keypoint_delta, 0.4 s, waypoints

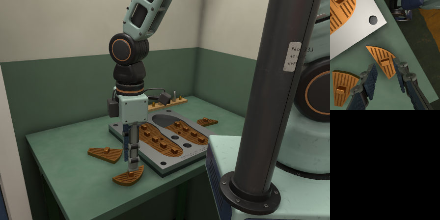R -68 369 537, 1 100 1, 37 0 -93, 36. Base. Camera 1284, 2 39 92, 100 -5 0

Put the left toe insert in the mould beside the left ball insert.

R500523501497500496498499497
